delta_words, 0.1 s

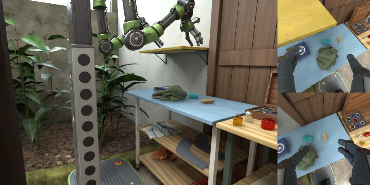R 350 -115 1075, 49 86 10, 20 0 -98, 74, tips 0 -46 146, 12 45 147, -12 45 147. L 169 -134 1317, 67 74 -3, -4 0 -100, 125, tips 0 72 145, 12 -70 147, -12 -70 147. Base. Camera 1073, 0 18 98, 100 0 0

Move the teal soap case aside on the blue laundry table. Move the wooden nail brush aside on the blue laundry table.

R down 30 open 1t500500500i500501500m500501500 L down 30 open 1t500500500i500500500m500500500
